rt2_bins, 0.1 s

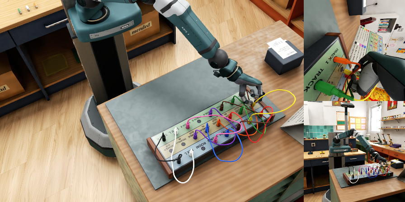R 711 438 95, 73 -13 -67, 17 99 0, 1, tips 16 35 108, 19 56 109, 7 45 63. Base. Camera 1245 -135 1147, -56 16 -81, 38 92 -7

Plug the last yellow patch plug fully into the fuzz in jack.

0 128 128 127 128 128 128 255 128 128 128 128 128 128 128 128 128 128 128 128
